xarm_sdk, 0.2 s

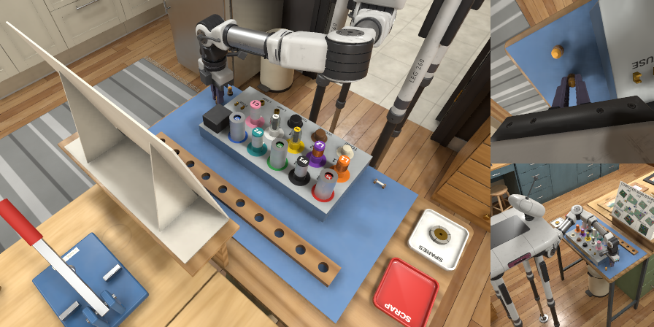R 611 -266 895, 0 0 -100, 18 98 0, 13. Base. Camera 1123 299 1572, -45 -39 -80, -66 75 0
arm.set_servo_cartesian([610.8, -265.7, 895.0, 179.8, 0.2, 169.9])
arm.set_gripper_position(100)
base.move(0.0, 0.0, 0.0)

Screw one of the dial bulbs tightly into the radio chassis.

arm.set_gripper_position(70)
base.move(-0.1, -0.2, 0.0)
